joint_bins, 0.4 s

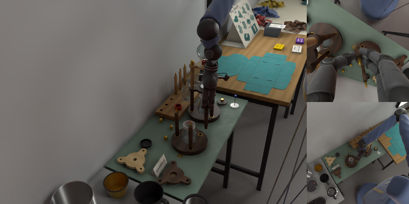R joints 83 32 -114 121 -64 -22 61, 557 -88 147, 5 6 -100, -40 92 4, 6, tips 0 -16 176, 15 12 178, -15 14 177. Torso joints 930. Base. Camera 163 998 946, 44 -70 -56, -87 -50 -7

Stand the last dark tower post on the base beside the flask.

126 117 129 120 129 128 132 0 128 128 128 128 128 128 128 128 128 130 128 128 128
